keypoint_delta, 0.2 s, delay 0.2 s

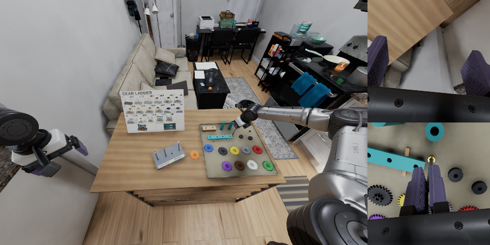R 354 637 507, -12 97 23, 90 0 44, 7. L -378 376 161, 0 100 0, -77 0 -64, 94. Base. Head -40 50. Camera 751, 0 77 64, 100 0 0

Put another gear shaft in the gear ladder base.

R511499456505500503494500498 L500500500 E500500
